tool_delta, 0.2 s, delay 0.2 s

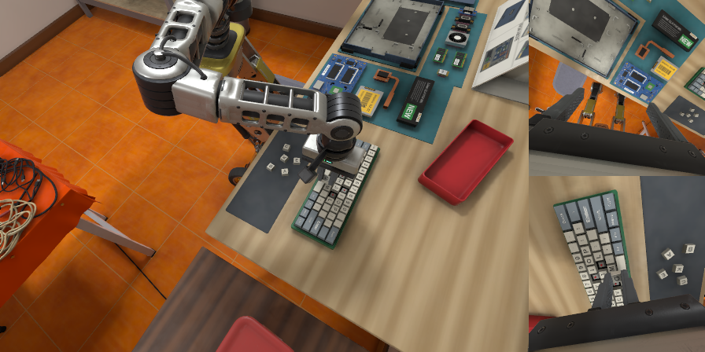R 86 543 279, -1 100 0, -88 -1 48, 16. L 220 334 747, 0 100 0, -23 0 -97, 110. Base. Camera 1424, -10 88 47, 99 11 0

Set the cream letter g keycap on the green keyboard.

R461471504501499503492 L500500500500500500500 B500500500
